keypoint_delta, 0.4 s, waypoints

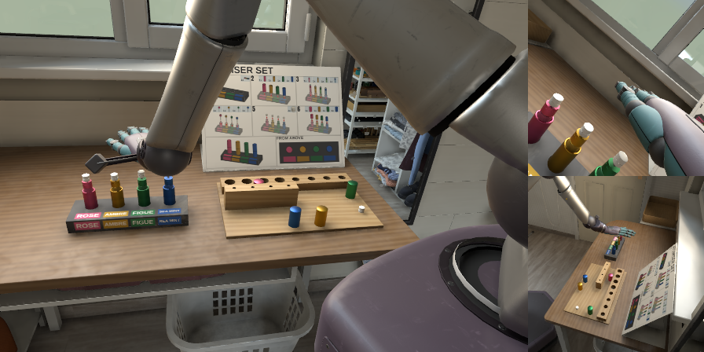R -249 381 692, -23 88 41, -44 -47 77, 29, tips 55 104 75, 27 143 98, 4 153 102, -18 145 97, -40 123 85. Camera 479, 3 47 88, 100 -7 0

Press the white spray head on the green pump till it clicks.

R500552500498498503502502496t500500500i500499500m500499500r500500500l500500500
